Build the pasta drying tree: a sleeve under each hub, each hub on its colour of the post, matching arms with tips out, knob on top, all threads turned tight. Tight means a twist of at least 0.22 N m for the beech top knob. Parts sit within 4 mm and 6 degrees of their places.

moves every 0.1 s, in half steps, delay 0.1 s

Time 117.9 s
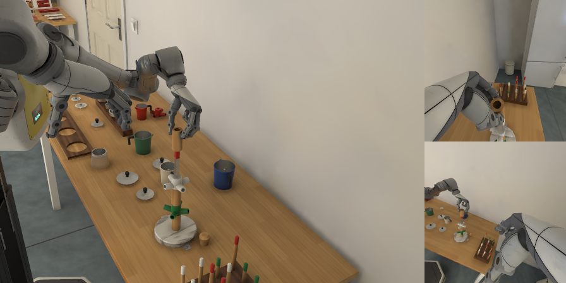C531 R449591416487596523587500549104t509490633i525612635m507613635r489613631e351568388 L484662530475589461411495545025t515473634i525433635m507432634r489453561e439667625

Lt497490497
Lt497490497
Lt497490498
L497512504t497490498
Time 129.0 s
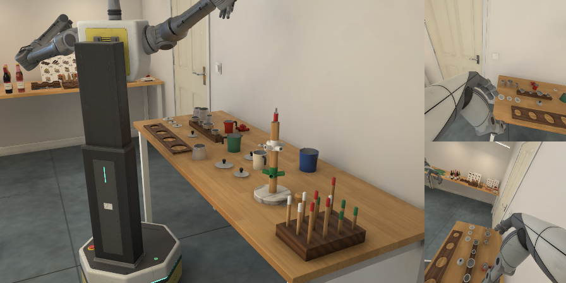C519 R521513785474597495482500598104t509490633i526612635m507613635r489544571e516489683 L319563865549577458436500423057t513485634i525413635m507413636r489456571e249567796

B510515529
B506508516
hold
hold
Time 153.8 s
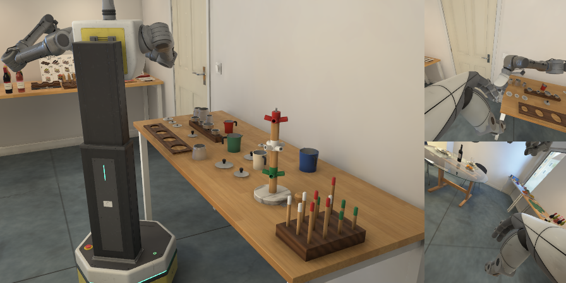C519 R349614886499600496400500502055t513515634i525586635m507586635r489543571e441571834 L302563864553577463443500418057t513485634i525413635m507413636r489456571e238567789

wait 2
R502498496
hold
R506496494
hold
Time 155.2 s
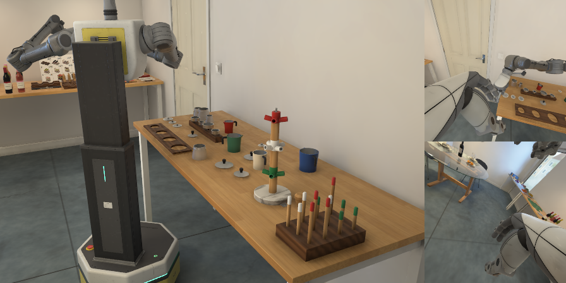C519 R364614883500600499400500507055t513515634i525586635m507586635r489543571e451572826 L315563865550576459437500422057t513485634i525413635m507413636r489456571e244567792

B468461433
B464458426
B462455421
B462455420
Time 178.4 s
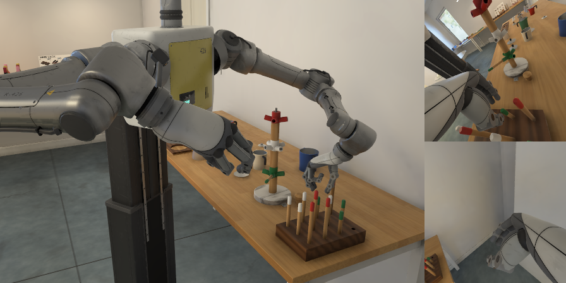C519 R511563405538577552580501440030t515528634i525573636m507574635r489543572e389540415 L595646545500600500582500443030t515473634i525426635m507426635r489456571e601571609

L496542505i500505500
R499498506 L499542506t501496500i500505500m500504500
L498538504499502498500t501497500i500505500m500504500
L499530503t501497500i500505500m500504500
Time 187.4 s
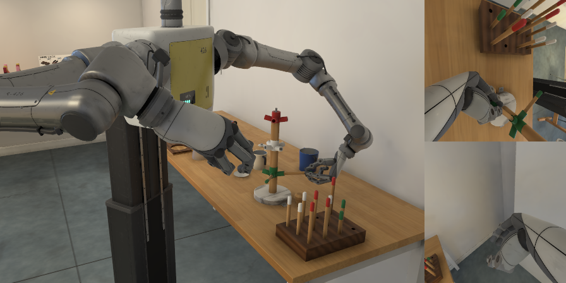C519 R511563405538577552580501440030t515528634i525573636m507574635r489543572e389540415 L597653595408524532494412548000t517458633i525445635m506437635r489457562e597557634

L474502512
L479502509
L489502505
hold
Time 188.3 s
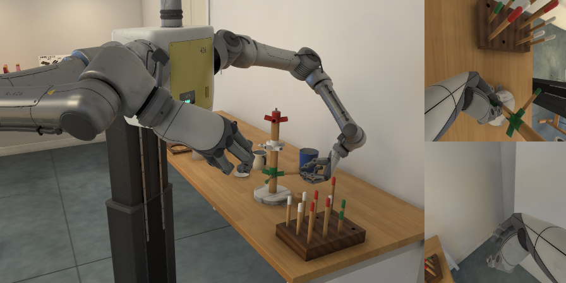C519 R511563405538577552580501440030t515528634i525573636m507574635r489543572e389540415 L592653597408525531493413548000t517458633i525446635m506437634r489458562e595556637

Lr500499499
Lt500501499i500498500
Lt500501500i500498500m500499500
Lt500503500i500496500m500497500
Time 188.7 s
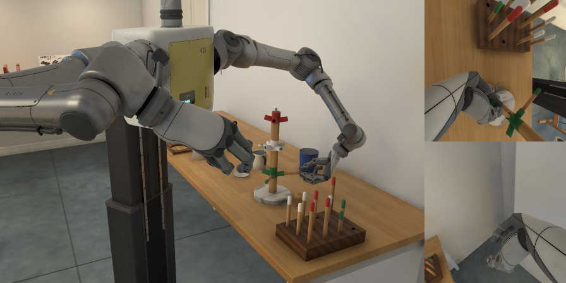C519 R511563405538577552580501440030t515528634i525573636m507574635r489543572e389540415 L592653597408524531493412548003t517459633i525445635m506435635r489457562e595556637

Lt499507501i500490500m500492500r500500503
Lt498511501i500484500m500489500r500500506
Lt498510500i500486500r500500507
Lt499506500m500496500r500500506
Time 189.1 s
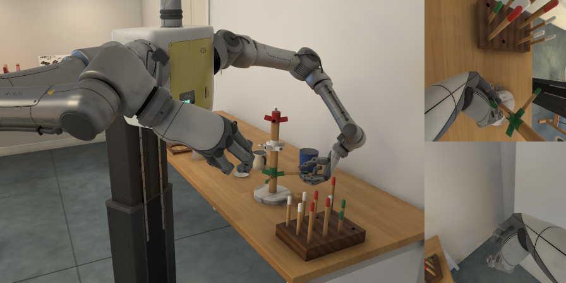C519 R511563405538577552580501440030t515528634i525573636m507574635r489543572e389540415 L592653597408524531493412548019t516466634i525435635m506428635r489457565e595556637

Lm500500501
L503498501m500502500r500499502
L520494494m500503500
L542490484497502499500
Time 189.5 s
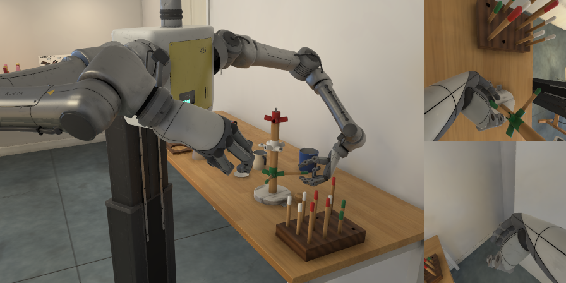C519 R511563405538577552580501440030t515528634i525573636m507574635r489543572e389540415 L592653597408524531493412548031t515472634i525426635m506424635r489457571e595556637

L563482472494506494500
L573476461490512492500e523500451
L577464449484518487500e526492449
L574456434480522484500e525488447
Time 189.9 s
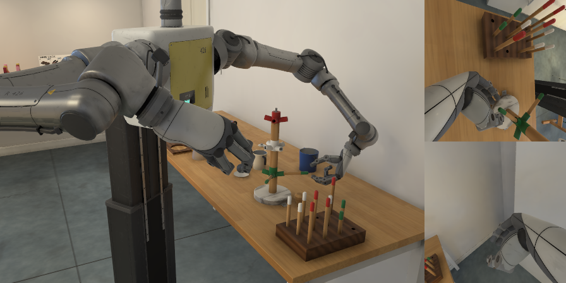C519 R511563405538577552580501440030t515528634i525573636m507574635r489543572e389540415 L604650592410528533492415551030t515472634i525426635m506427635r489456571e599557631

L568452426476526482500
L561454419475528481500
L551458418475530481500
L540460416472530480500
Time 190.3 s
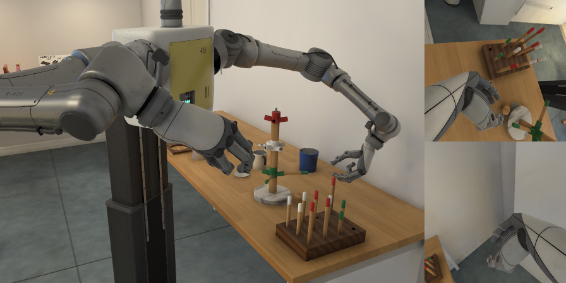C519 R511563405538577552580501440030t515528634i525573636m507574635r489543572e389540415 L620642577421545542493425566030t515472634i525426635m506427635r489456571e603554621

L525468419472530480500
L512474425471530478500
L497482435471530478500e505488489
L487488441470530479500e502488499
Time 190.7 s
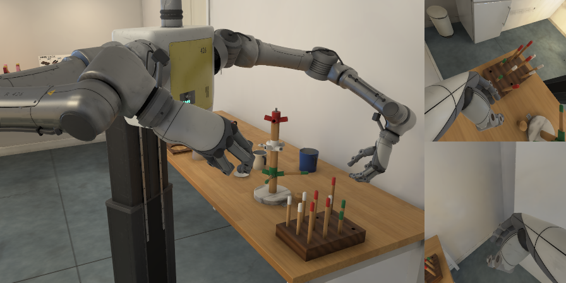C519 R511563405538577552580501440030t515528634i525573636m507574635r489543572e389540415 L627636560439564547498439580030t515472634i525426635m506427635r489456571e605552615

L479496449470528479500
L470502455470526479500
L466506463467526479500
L463510469467526479500
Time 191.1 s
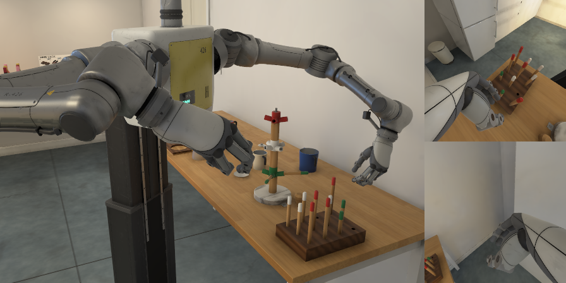C519 R511563405538577552580501440030t515528634i525573636m507574635r489543572e389540416 L624636548460581543508457590030t515472634i525426635m506427635r489456571e605550617

L461514478467524479500
L463516484465522480500
L465520490464522478500
L471522495464522478500
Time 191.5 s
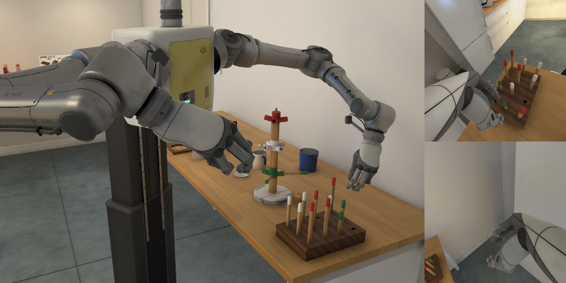C519 R511563405538577552580501440030t515528634i525573636m507574635r489543572e389540415 L618639542480594528520476595030t515472634i525426635m506427635r489456571e602552625

L477520498466518482500
L485518503471514485500
L491516504478510488500
L496510505486508493500
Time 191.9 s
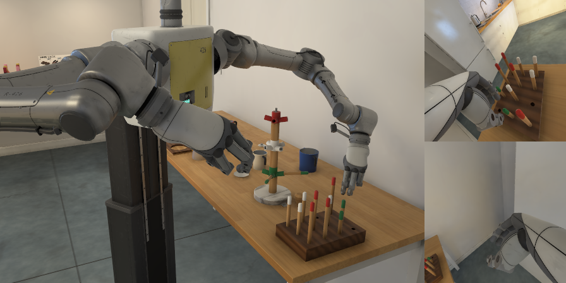C519 R511563405538577552580501440030t515528634i525573636m507574635r489543572e389540415 L614644540496600507531495595030t515472634i525426635m506427635r489456571e597555633

L498504504492504496500
Le502496499
hold
hold
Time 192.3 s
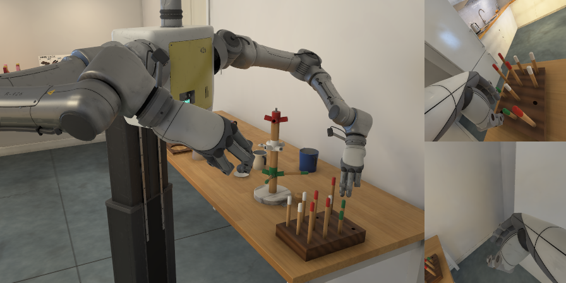C519 R511563405538577552580501440030t515528634i525573636m507574635r489543572e389540415 L614645540501600500534500594030t515472634i525426635m506427635r489456571e596556636

hold
L497516502501500502500t500499500i500501500m500501500
L494532502t501496500i500504500m500504500
L493544500
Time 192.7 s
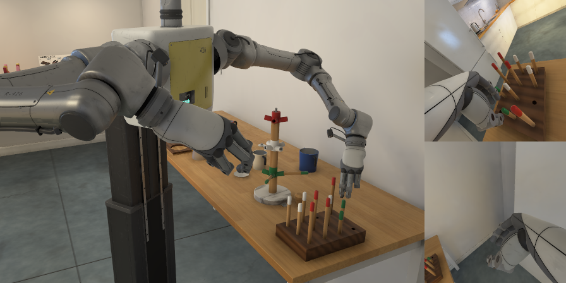C519 R511563405538577552580501440030t515528634i525573636m507574635r489543572e389540415 L613647540500600500534500594029t515472634i525427635m506427635r489456571e596556635

L496544501t501496500i500504500m500504500
L497540502t501497500i500504500m500504500
L498530504t500497500i500504500m500504500
L498518501t500497500i500504500m500504500
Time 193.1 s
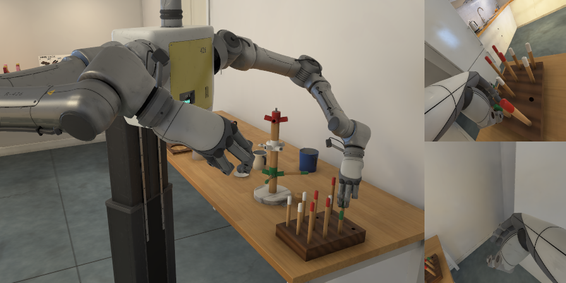C519 R511563405538577552580501440030t515528634i525573636m507574635r489543572e389540415 L613656540500600501534500594018t516467634i525432635m506433635r489456571e596562633

Lt501497500i500504500m500505500
L499500503t501497500i500505500m500504500
Lt501497500i500505500m500505500
Lt501497500i500505500m501505500
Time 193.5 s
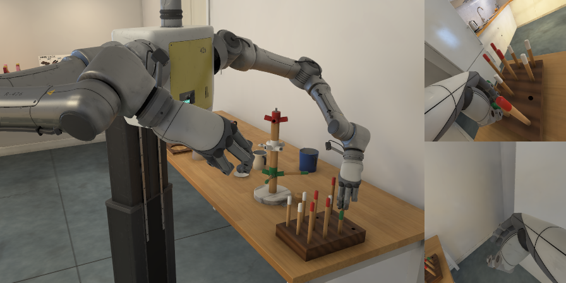C519 R511563405538577552580501440030t515528634i525573636m507574635r489543572e389540415 L613658540500600500534500594009t516463634i526438635m506438635r489456571e596564632

Lt501497500i500505500m500505500
L498494501t500501500i500505500m500499500
L498472501t500496499i500501499m500502498
L499444503t501490497i499502498m500505497r500500498
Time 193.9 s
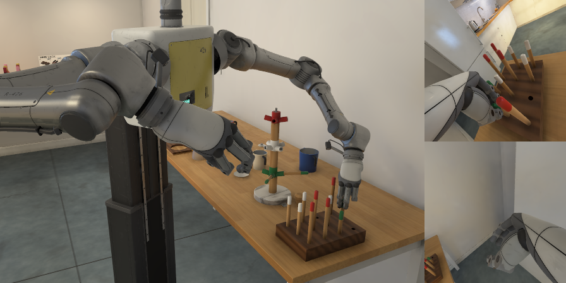C519 R511563405538577552580501440030t515528634i525573636m507574635r489543572e389540415 L613657539500600500534500594006t516464634i526443636m507440636r489456571e596564633

L499412503t501489497r500500497
L498390501t501490497i499503499m499506498r500500497e506434520
L500376500t501489496i499504498m499507497r500500497e507424517
L499380503499498503500t501488496i499505498r500500497
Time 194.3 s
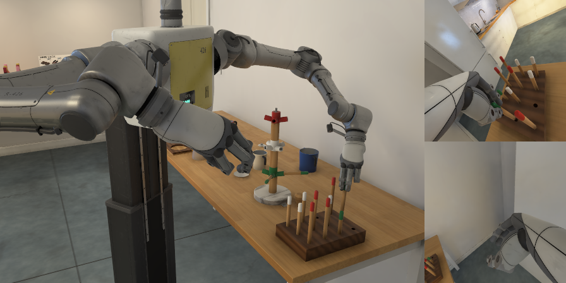C519 R511563405538577552580501440030t515528634i525573636m507574635r489543572e389540415 L613638539500600500534500594004t517461634i525442635m507440636r489456568e596554637

L503410505496480505500t501488496i499505498m500508496r500500497
L507442510494460506500t500489496r500499497
L512458518493450507500t500489496r500499497
L518456527491448508500t500489496r500499497
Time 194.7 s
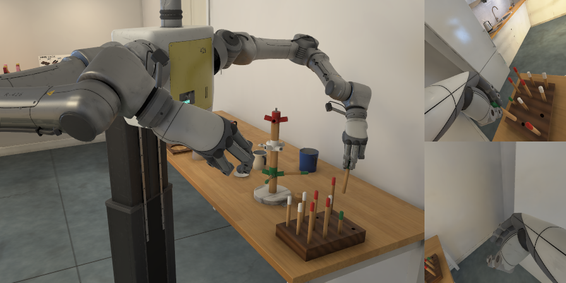C519 R511563405538577552580501440030t515528634i525573636m507574635r489543572e389540415 L614621540498600498516503599002t517460633i526443634m507440635r489456564e594542643

L525452534488448508500t500489497r500499497
L530448542487450509500t500489497
L533446550486450512500t500489497r500499499
L536446558484450513500t500489496i499504499r500499499
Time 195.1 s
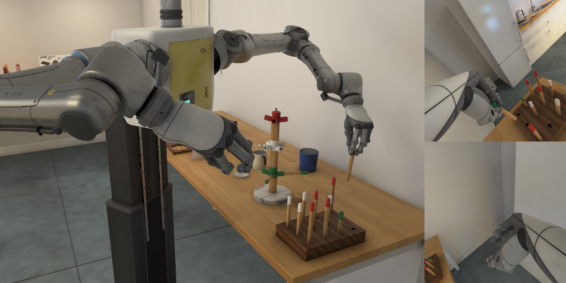C519 R511563405538577552580501440030t515528634i525573636m507574635r489543572e389540415 L619611547494599488480510597002t517460634i526443634m507440635r489454561e587535653

L537450567484452513500t500489496
L537450574483452514500t500489496
L535454582481452515500t500489496
L534458591479454516500t500489496
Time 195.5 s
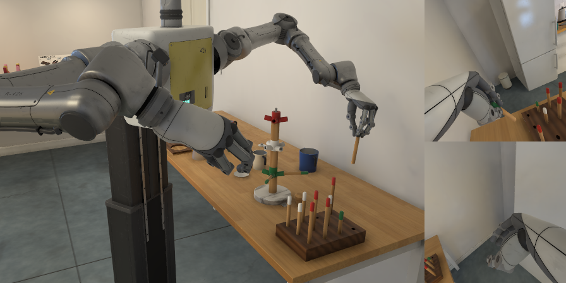C519 R511563405538577552580501440030t515528634i525573636m507574635r489543572e389540415 L627601560491596474446517582002t517460634i526443635m507440635r489454560e576523662

L529468598478456517500t500489496
L522476605474456519500t500491497i499502499
L512490612473458520500t499492498m499507497
L502500616472462523500t499491497
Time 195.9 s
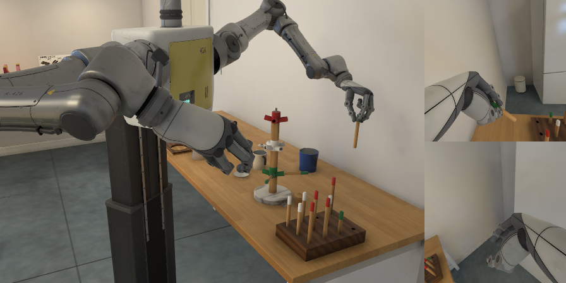C519 R511563405538577552580501440030t515528634i525573636m507574635r489543572e389540415 L632594580491589455421521557003t517460633i526443635m507440635r489454560e565509667

L490518619472466526500t500489497i499503499m500508496
L479534620470468527500t500488496i499504499m500508496
L466548616469472525500t500488496m500509496
L457558610472476526500t500488496
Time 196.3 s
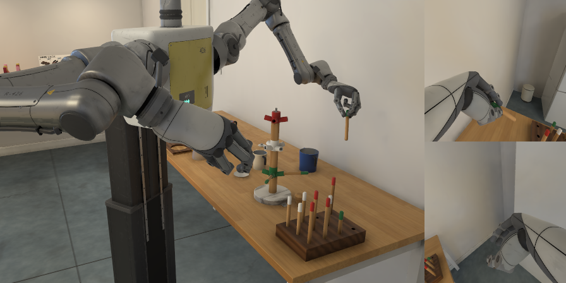C519 R511563405538577552580501440030t515528634i525573636m507574635r489543572e389540415 L630598603490575435407515532002t517460634i525443635m507440635r489454560e559500667

L448568599473480528500t499488496i499504498
L441574592473484528500t499488496
L437580582474488527500t499488496
L435582576476490528500t499488496
